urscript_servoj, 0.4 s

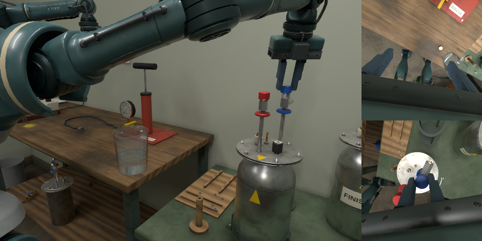R joints 5 109 -5 61 116 -89 138, 357 -673 1140, 22 5 -97, 23 -97 0, 26. L joints 118 12 -97 72 -63 98 -120, 484 27 1175, 0 0 -100, 0 -100 0, 110. Torso joints 414. Base. Camera -317 -609 1231, 91 31 -29, 32 -95 0
servoj([0.0806, 1.9026, -0.0859, 1.0651, 2.0192, -1.5561, 2.4111]) # right
rq_move(195) # right
servoj([2.0670, 0.2122, -1.6920, 1.2612, -1.1047, 1.7067, -2.0903]) # left
rq_move(0) # left
set_torso([0.414])
set_base([0.000, 0.000, 0.0000])

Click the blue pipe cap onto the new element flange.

servoj([0.1037, 1.8787, -0.1394, 1.0936, 2.0125, -1.5132, 2.4169]) # right
rq_move(255) # right
servoj([2.0655, 0.2067, -1.6929, 1.2531, -1.1053, 1.7080, -2.0929]) # left
